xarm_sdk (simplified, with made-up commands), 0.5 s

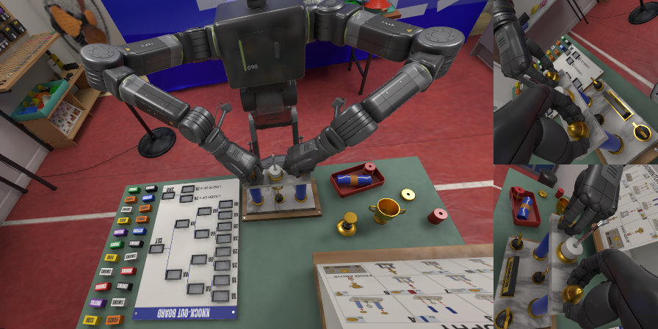R 451 -74 1066, 0 0 -100, 47 88 0, 21, tips 14 29 124, 24 65 125, 7 64 125, -10 42 57, -22 41 51. L 450 76 1066, 0 -1 -100, 14 99 -1, 20, tips 16 -28 124, 24 -63 126, 7 -64 125, -10 -43 56, -22 -41 51. Base. Camera 831 22 1641, -59 -15 -80, 0 98 -18
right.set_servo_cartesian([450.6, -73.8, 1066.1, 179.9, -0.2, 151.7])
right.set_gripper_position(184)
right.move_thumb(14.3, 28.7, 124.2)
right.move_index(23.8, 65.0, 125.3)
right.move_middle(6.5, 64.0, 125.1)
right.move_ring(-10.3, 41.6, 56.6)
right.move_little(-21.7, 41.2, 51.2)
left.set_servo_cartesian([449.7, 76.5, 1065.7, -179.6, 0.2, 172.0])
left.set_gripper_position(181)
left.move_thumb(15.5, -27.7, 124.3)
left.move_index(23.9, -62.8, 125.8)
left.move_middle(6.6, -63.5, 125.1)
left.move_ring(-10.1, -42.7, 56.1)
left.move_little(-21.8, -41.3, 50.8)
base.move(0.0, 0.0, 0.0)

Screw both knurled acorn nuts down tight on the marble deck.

right.set_servo_cartesian([449.8, -72.8, 1066.2, 180.5, -0.1, 116.8])
right.set_gripper_position(53)
right.move_thumb(19.5, 46.8, 119.1)
right.move_index(22.8, 56.3, 123.2)
right.move_middle(6.2, 57.2, 122.5)
right.move_ring(-10.1, 43.1, 55.2)
right.move_little(-21.6, 42.2, 51.0)
left.set_servo_cartesian([451.0, 76.8, 1065.7, -179.9, 0.0, 136.9])
left.set_gripper_position(50)
left.move_thumb(16.5, -45.5, 118.4)
left.move_index(22.1, -52.5, 122.6)
left.move_middle(6.3, -56.7, 122.0)
left.move_ring(-10.2, -43.2, 55.8)
left.move_little(-21.4, -41.3, 50.7)
